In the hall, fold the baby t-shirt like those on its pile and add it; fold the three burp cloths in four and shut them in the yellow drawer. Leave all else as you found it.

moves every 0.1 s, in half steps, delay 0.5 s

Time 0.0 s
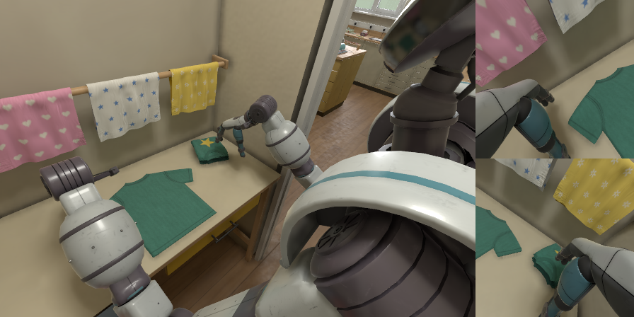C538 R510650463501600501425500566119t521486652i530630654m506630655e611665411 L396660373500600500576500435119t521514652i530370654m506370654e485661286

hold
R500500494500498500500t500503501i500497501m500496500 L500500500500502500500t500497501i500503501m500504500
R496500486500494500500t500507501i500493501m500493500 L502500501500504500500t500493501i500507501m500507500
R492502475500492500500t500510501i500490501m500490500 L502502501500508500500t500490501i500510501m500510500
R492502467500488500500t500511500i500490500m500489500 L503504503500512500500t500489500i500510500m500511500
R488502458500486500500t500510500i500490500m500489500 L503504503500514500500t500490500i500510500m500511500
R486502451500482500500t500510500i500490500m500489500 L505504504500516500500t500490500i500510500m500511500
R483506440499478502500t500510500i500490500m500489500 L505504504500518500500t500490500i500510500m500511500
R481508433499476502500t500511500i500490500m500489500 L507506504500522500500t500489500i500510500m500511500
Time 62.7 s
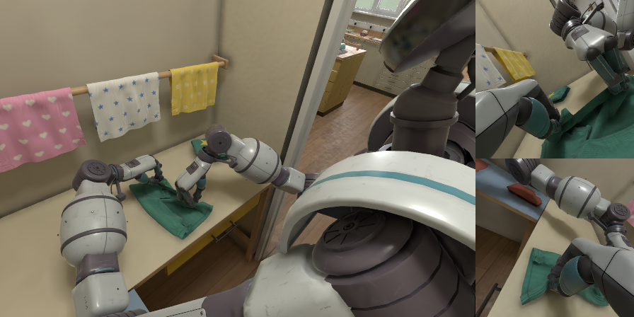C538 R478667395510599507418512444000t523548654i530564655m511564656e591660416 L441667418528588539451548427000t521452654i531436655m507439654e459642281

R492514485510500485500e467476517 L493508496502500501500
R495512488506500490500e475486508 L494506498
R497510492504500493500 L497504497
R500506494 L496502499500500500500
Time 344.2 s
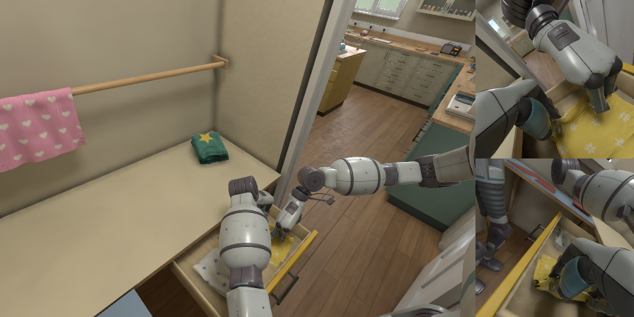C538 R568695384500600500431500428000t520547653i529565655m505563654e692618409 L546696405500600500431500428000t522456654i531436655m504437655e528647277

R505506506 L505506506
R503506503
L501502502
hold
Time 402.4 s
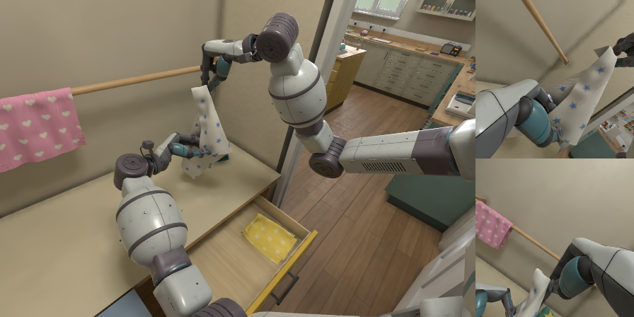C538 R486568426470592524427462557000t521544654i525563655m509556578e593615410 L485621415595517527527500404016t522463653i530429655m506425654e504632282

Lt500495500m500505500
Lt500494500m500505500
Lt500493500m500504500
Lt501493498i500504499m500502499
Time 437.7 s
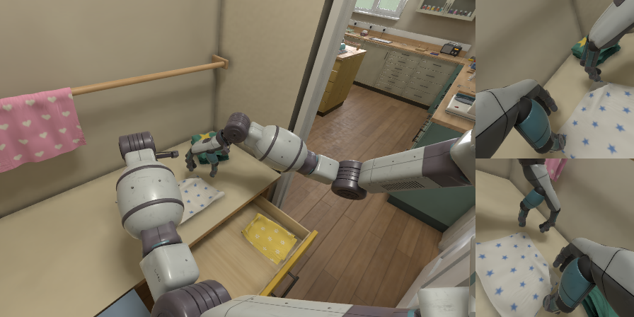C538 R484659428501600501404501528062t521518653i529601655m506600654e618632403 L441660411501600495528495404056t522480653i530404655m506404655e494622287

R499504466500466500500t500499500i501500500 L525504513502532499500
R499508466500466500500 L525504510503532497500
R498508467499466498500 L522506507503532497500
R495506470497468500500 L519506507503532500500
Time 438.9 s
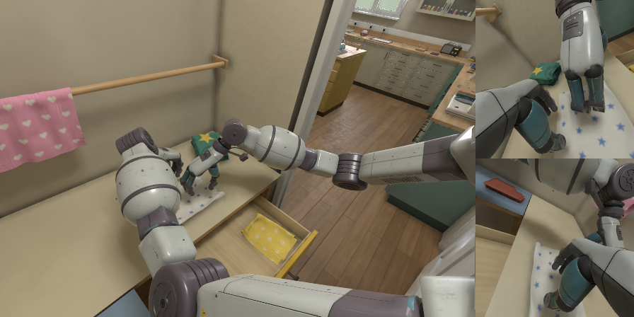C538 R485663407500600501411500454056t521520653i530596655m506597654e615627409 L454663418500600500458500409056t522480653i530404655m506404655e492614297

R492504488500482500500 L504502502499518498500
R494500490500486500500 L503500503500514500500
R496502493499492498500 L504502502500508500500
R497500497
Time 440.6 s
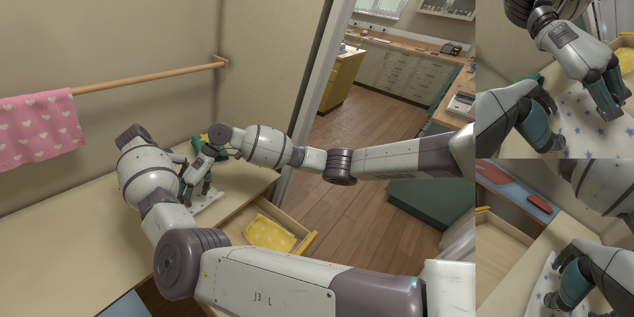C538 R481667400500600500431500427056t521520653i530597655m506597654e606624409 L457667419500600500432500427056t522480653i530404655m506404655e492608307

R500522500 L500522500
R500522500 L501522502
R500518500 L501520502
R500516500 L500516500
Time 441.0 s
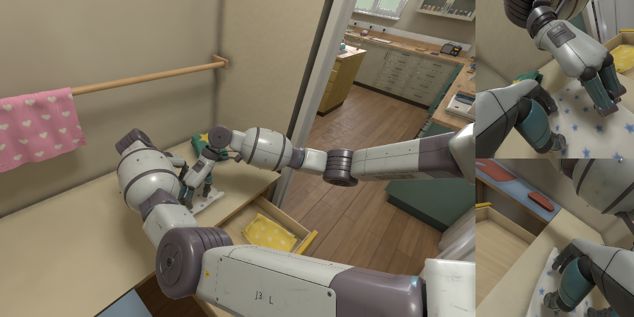C538 R482671402501600501431501427056t521520653i530597655m506597654e606624408 L457672419500600500432500427056t522480653i530404655m506404655e493608308

R500510500 L500510500
R500508500 L500508500
hold
Ri499500500
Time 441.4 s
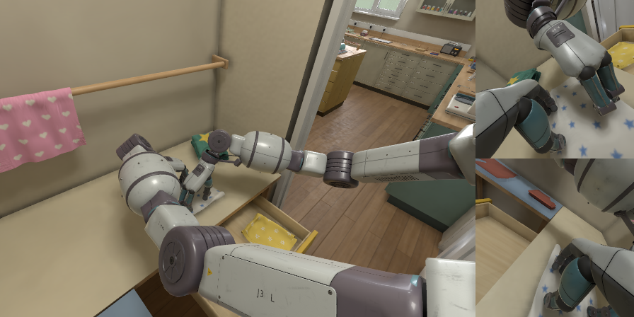C538 R482676402501600501431501427056t521520653i530597655m506597654e606626407 L457677419500600500431500427056t522480653i530404655m506404655e494608309

hold
hold
Rt500504500i500497500m500497500 Lt500496500i500504500m500504500
Rt500505500i500495500m500495500 Lt500495500i500505500m500505500
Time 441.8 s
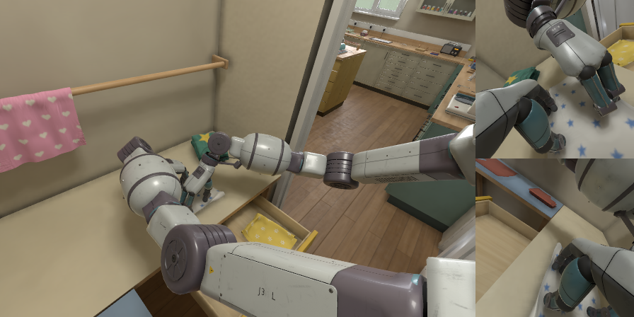C538 R482677402500600501431501427056t522520653i530596655m506597654e606626406 L457678419500600500432501427056t521480653i530404655m506404655e494608310

Lt500495500i500505500m500505500
Rt500505500i500495500m500496500 Lt500495500i500506500m500505500
Rt500505500i500495500m500496501 Lt500495500i500506500m500505500
Rt500505500i500495500m500496501 Li500506500m500505500
Rt500505500i500495500m500495500 Lt500495500i500506500m500505500
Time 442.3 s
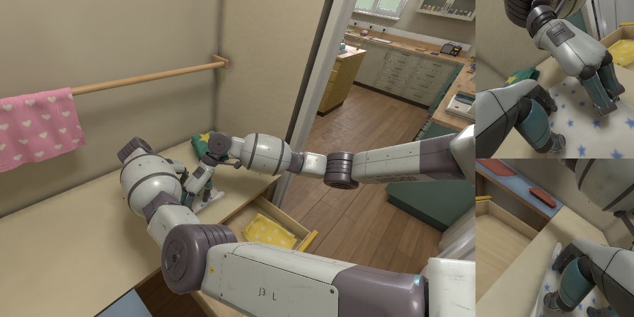C538 R482677402501600501431501427053t521520653i529594655m506594654e606626406 L457678419501600501432501427051t521478653i530406655m506407655e494608310

Rt500506500i500495500m500495500 Lt500495500i500506500m500505500
Ri500495500m500495500 Lt500495500i500506500m500505500
Rt500507499i500495500m500495500 Lt500494500i500507500m500505500
Rt500507499i500495500m500495500 Lt500494500i500507500m500505500
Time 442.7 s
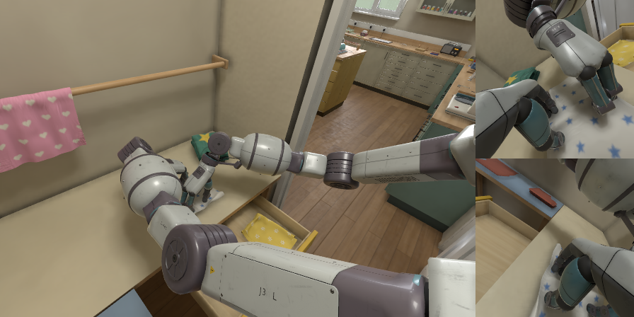C538 R482677402501600501431501427044t521524654i529588655m506589655e606626406 L457678419501600501432501427041t521474654i529412655m506413654e494608310

Rt501507500i500495500m500495500 Lt500494500i500507500m500505500
Ri500494500m500495500 Lt500494499i500507499m500505500
Rt500505500i500494500m500495500 Lt500494499i500508499m500505500
Rt500506500i500494500m500495500 Lt500495500i500507500m500505500
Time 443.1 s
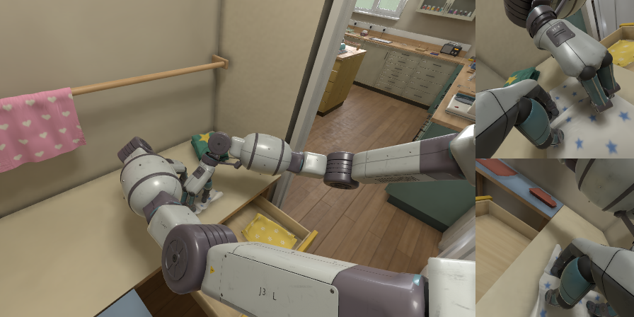C538 R482677402501600501431502427035t521527654i529582655m506583654e606626406 L457678419501600501432501427029t521469654i529419655m506419654e494608310

Rt500507500i500494500m500495500 Lt500496500m500505500
Rt500507500i500494500m500495500 Lt500496500i500506500m500505500
Rt500508500i500494500m500495500 Lt500495500i500508499m500505500
Rt501509499i500493500m500495500 Lt500494500i500503499m500505500
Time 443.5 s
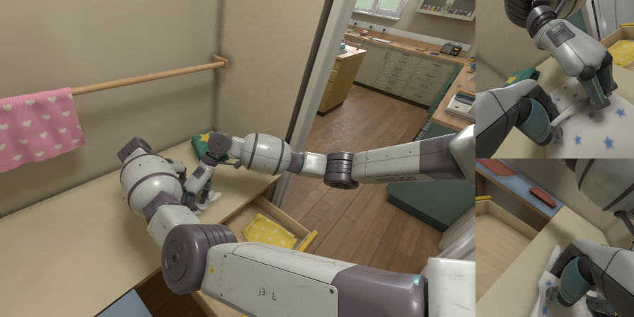C538 R482677402501600501431502427023t521532654i529575655m506577654e606626406 L457678419501600501432501427015t522461653i529427655m506425655e494608310

Rt501503499i500493499m500495500 Lt500498500m500506500
Ri500492498m500494500 Lt500498499m500506500
Ri500495499m500494500 Lm500506499
Rm500494499 Lt501481495i500512496m500504497
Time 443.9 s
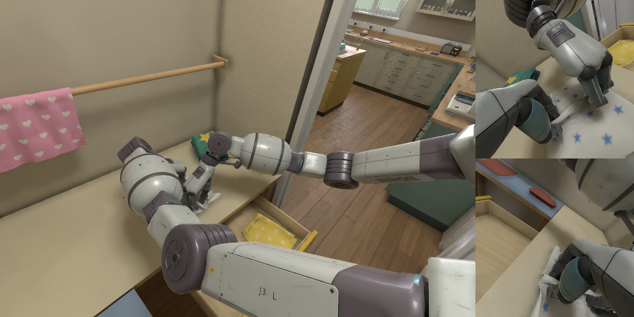C538 R482677402501600502431502427012t521537654i529569655m506571655e606626406 L457678419501600501432501427008t522459654i530431656m506431655e494608310

Rt501512497i500491497m500497498 Lt503467489i499520492m500508495
Rt503526492i499483493m501494496 Lt505458481i499526487m501511493
Rt505538485i499476488m501490494 Li499526488
Rt506541483i498475487m501489494 Lt505461482
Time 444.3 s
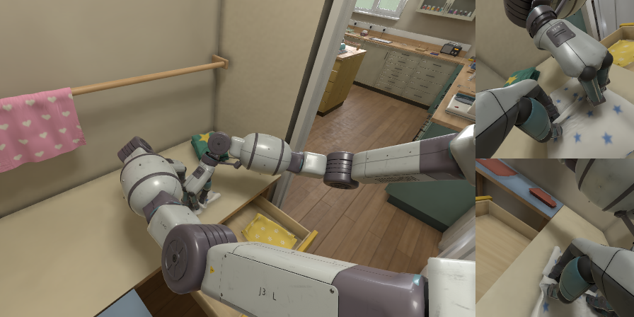C538 R482677402501600501431501427009t521537654i530566656m506565655e606626406 L457678419500600501432501427006t522460654i530431655m506436655e494608310

Lt504462482
L497506500
Ri498474487m502488494 Lt504461482i499527488m500510495
Rt507539483
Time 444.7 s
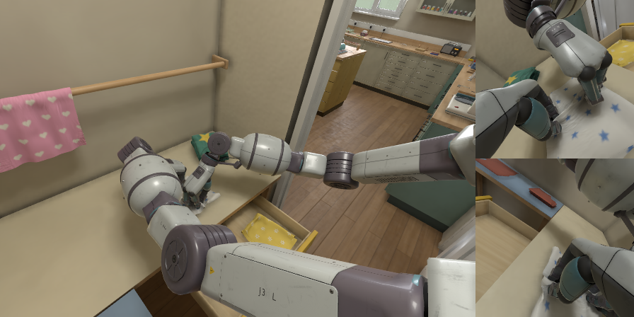C538 R482677402501600501431501427000t519541653i529560654m506562653e606626406 L457678419500600500432501427000t522454653i529433655m506439653e494608310

Li499527487
Lt504460482i500528487m502509495
Lm502509495
Lt504460481i499528487
Lm501510495
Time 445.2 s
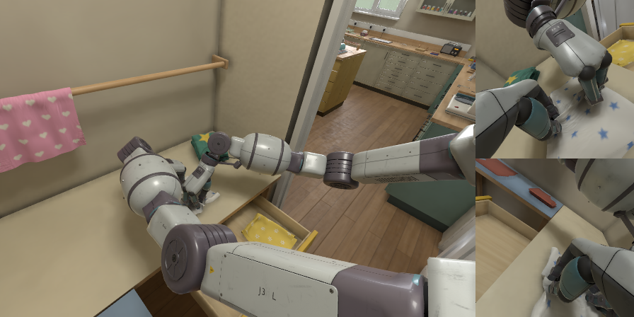C538 R482677402500600501431501427000t519543653i530562655m507563654e606626406 L457678419501600500432501427000t522454653i529434655m505440653e494608310

hold
hold
Lt503459481m500511494
hold
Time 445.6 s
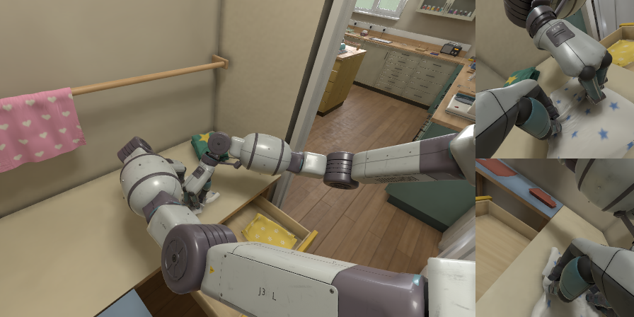C538 R482677402500600501431501427000t519543653i530562655m508562654e606626406 L457678419500600500432501427000t523453654i529434655m506440653e494608310

hold
R500502500 L499502498
R500498500 L499498498
R502492499 L497490500
R502486499 L498484501
R502480499 L500478500
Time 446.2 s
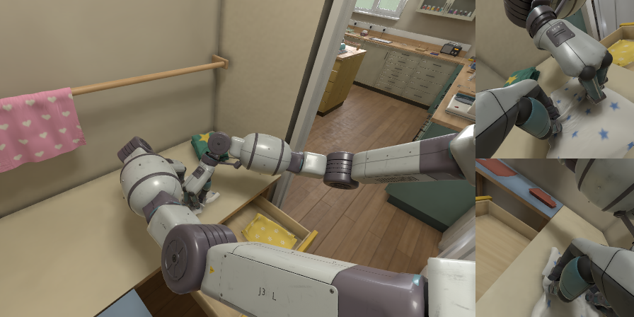C538 R482677402500600501431501427000t520543653i530562655m508562654e606626406 L457678419500600500432501427000t523454654i530435655m506440654e494608310

R502476499 L502474499
R502472496 L502470499
R502470496 L503468500
R503466497 L503466500
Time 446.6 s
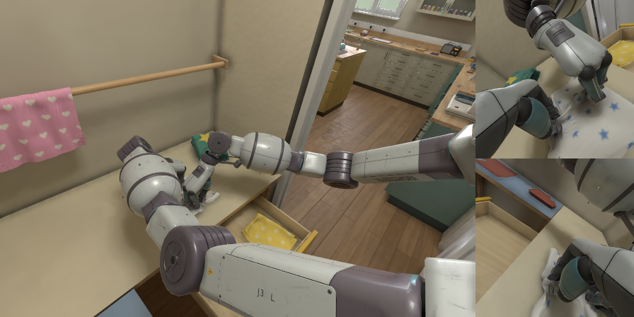C538 R482675402500600501431501427000t520543653i530561655m508563654e606625407 L457676419500600500432500427000t523453654i531434656m506440654e493608309

R503464497 L503464500
R502464496 L503462500
R502464496 L504462499
R502464496 L506462500
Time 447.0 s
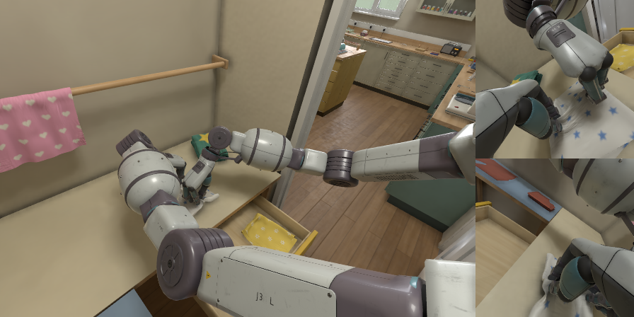C538 R482669401500600501431501427000t520543653i530561655m508562654e606624408 L457670419500600500432500427000t523453654i530434655m506440654e492608307

R503464495 L507462499e488492492
R505464493 L510462499
R505464493498500501500 L509464498
R506466492 L509466498
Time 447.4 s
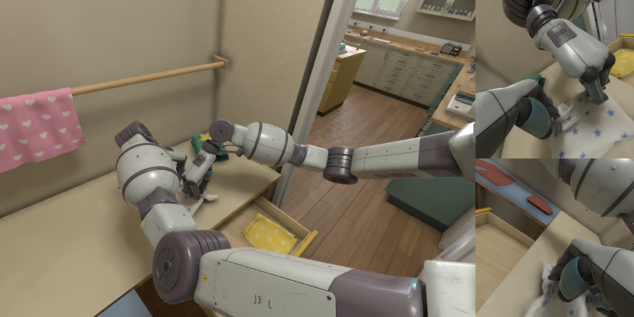C538 R482661401500600501431501427000t520543653i530561655m508562654e606622410 L458662419500600500432500427000t523453654i530434655m506440654e491608306

R509468495 L510466496
R510468494 L513468497
R512472492499500498500 L517472495
R513476491 L519476497
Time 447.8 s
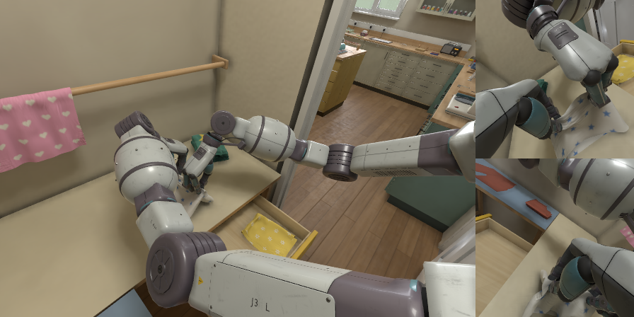C538 R483653399500600501431501427000t520543653i530562655m508562654e606621412 L459653419500600500432500427000t523453654i530434655m506440654e489607304

R515478492 L517478495
R512482492 L514484495
R510486494 L513486494
R509490495 L510490496
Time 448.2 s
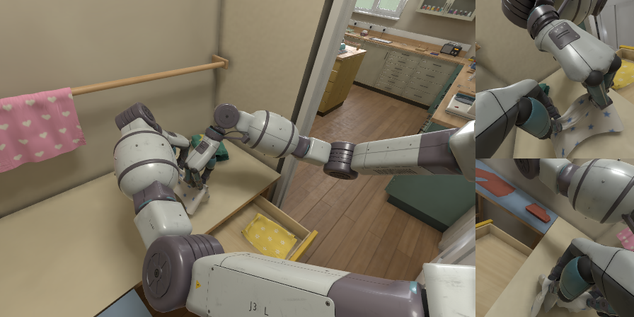C538 R485646398500600501431500427000t520543653i530562655m508562654e607620413 L462646418500600501432500427000t523453654i530434655m506440654e488607302

R507492496 L507492499
hold
hold
hold
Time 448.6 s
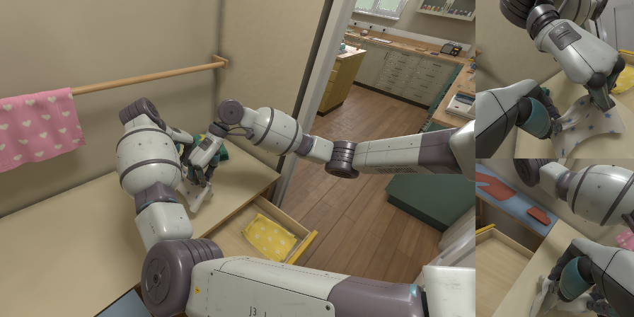C538 R488642396500600501431500427000t520543653i530562655m508562654e609619414 L466642417500600500432500427000t523453654i530434655m506440654e488608301

hold
hold
hold
hold
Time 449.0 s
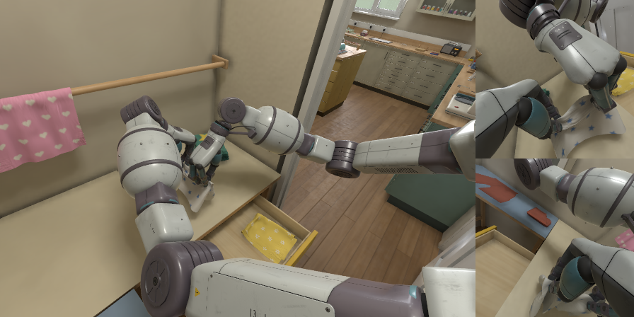C538 R489641396500600501431500427000t520543653i530562655m508562654e610619415 L466641417500600500432501427000t523453654i530434655m506440654e488608300

hold
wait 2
R506500498 L506500498
R512500495 L512500495
R518500493 L518500493
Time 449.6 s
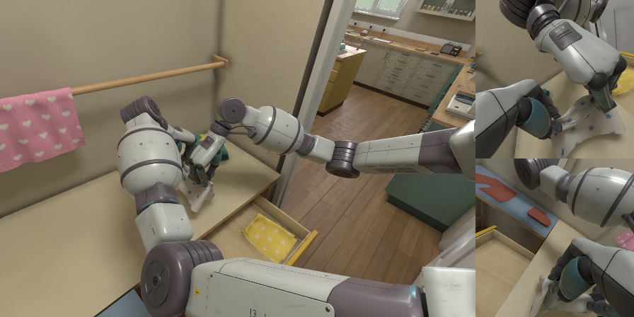C538 R489641396500600501431501427000t520543653i530562655m508562654e610619415 L466641417500600500432501427000t523453654i530434655m506440654e488608300

R522500492 L522500492
R526500490 L526500490
R529500488 L529500488
R535500488 L533500487
R539502487 L538502486
R544502483 L544502483
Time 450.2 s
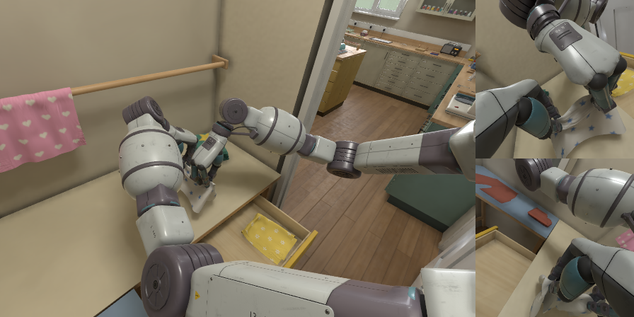C538 R491641395500600501431501427000t520543653i530562655m508562654e613620415 L469641416500600500432501427000t523453654i530434655m506440654e489610298

R546500483 L548502482
R551500482 L549502481
R549500481 L549500481
R549502481 L549500481
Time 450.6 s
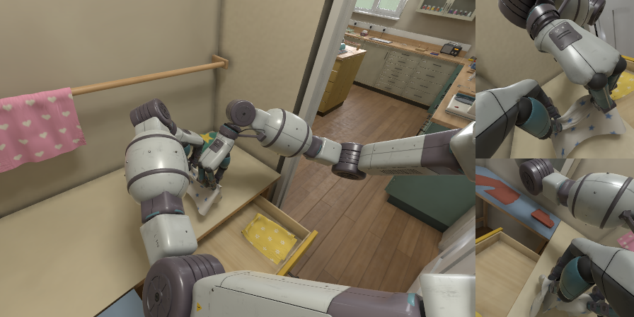C538 R498641392500600501431501428000t520543653i530562655m508562654e619622415 L476641413500600501432501427000t523453654i530434655m506440654e490615295

R549502481 L552502481497502500500
R551502482 L552502481
R551502482 L551502482
R552504481 L549504481
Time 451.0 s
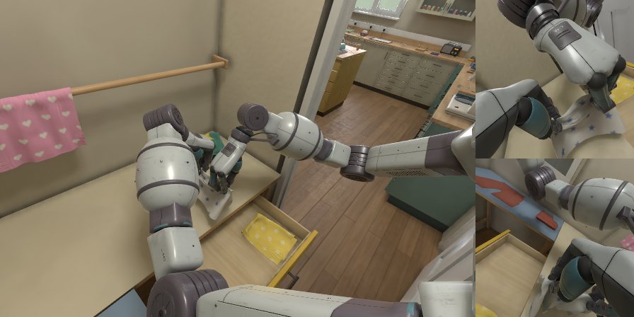C538 R508641389500600501431501428000t520543653i530562655m508562654e629624416 L486641410500600501432501427000t523453654i530434655m506440654e493620289

R551502479 L551502479
R552504481 L554506480
R555508481 L555508481
R555512481m499488493 L555514481
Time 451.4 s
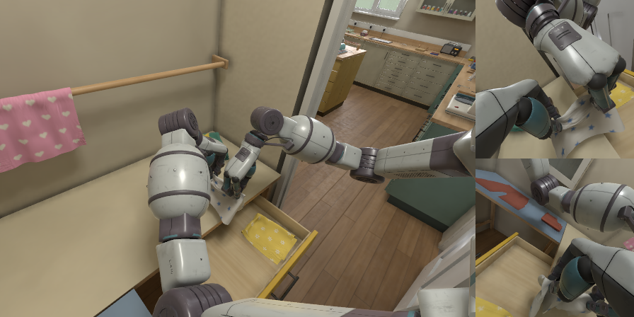C538 R519641385500600501431501428000t520543653i530562655m508562654e639625416 L496641405500600500431500427000t523453654i530434655m506440654e496624285

R555514481 L555514481
R554516480 L554516480
R552518481e556502488 L549518481
R545518482 L547522480
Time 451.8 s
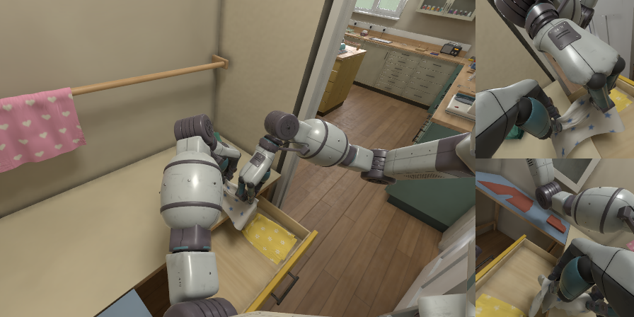C538 R530642380500600501431501428000t520543653i530562655m508562654e651625416 L507642401500600500431500427000t523453654i530434655m506440654e499629281

R541520483t507539483 L542522482
R534522484 L535524485
R531528484m500488494 L529528485
R527532485 L527534485
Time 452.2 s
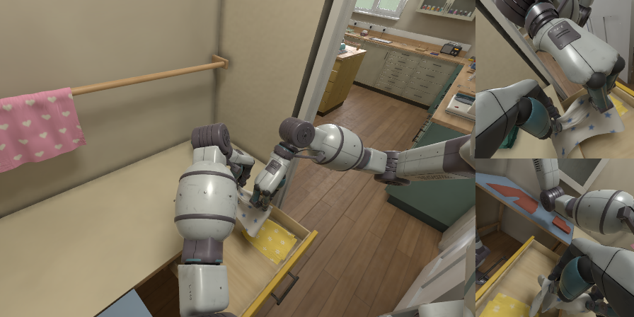C538 R542645376500600501431501427000t519543653i530562655m507562654e663624414 L519645397500600500431500427000t523453654i530434655m506440654e503633277

R524536487 L522538486
R519540489m502488494 L519540489
R518540490 L518542490e523518480
R515538492t508539483 L512538492
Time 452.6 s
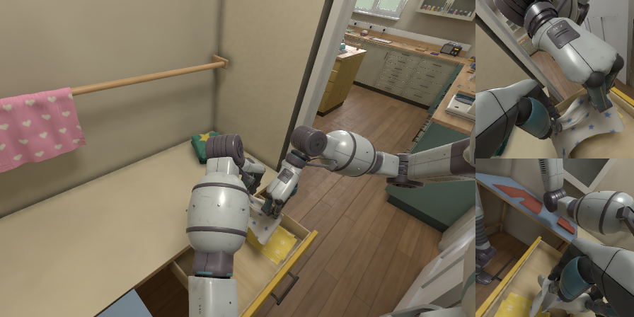C538 R550649373500600501431501427000t519543653i530562655m507562654e672624412 L527650394500600500431500427000t523453654i530434655m506440654e507637272

R510534494 L510536494
R506530495t508540483 L506530495
R506526495 L506528495
R505522496m504488494 L505522496
